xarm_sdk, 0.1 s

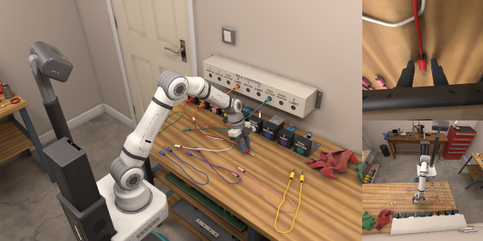R 593 -204 21, -3 -37 -93, 100 -7 0, 30. Base. Camera -434 -910 1110, 54 60 -59, 69 -71 -9
arm.set_servo_cartesian([592.6, -203.7, 21.1, 180.0, 22.1, 85.9])
arm.set_gripper_position(234)
base.move(0.0, 0.0, 0.0)

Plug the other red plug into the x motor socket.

arm.set_servo_cartesian([591.7, -203.7, 16.3, 180.0, 22.0, 86.0])
